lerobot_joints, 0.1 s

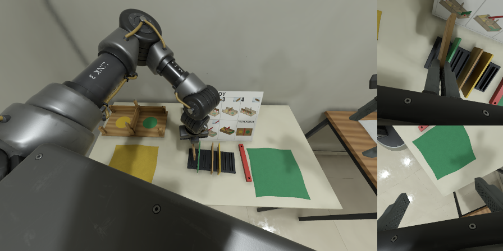R joints 139 43 -131 116 -72 29 -115, 461 -345 440, 0 0 -100, 100 -1 0, 110. L joints 97 8 -119 121 -70 -16 47, 424 117 192, 18 8 -98, 44 -90 0, 5. Torso joints 920. Head 20 55. Camera 118 24 756, 54 20 -82, 34 -94 0
{"right_j1.pos": 139.5, "right_j2.pos": 42.9, "right_j3.pos": -131.2, "right_j4.pos": 115.5, "right_j5.pos": -71.7, "right_j6.pos": 29.2, "right_j7.pos": -115.2, "right_grip.pos": 100, "left_j1.pos": 96.6, "left_j2.pos": 7.7, "left_j3.pos": -119.3, "left_j4.pos": 121.0, "left_j5.pos": -70.4, "left_j6.pos": -16.5, "left_j7.pos": 47.4, "left_grip.pos": 4, "t1.pos": 920.4, "pan.pos": 20.0, "tilt.pos": 54.9}

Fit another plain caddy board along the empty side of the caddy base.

{"right_j1.pos": 139.5, "right_j2.pos": 43.0, "right_j3.pos": -131.2, "right_j4.pos": 115.6, "right_j5.pos": -71.7, "right_j6.pos": 29.2, "right_j7.pos": -115.2, "right_grip.pos": 100, "left_j1.pos": 97.5, "left_j2.pos": 15.4, "left_j3.pos": -120.6, "left_j4.pos": 125.9, "left_j5.pos": -71.4, "left_j6.pos": -17.4, "left_j7.pos": 53.4, "left_grip.pos": 0, "t1.pos": 920.2, "pan.pos": 20.0, "tilt.pos": 54.9}
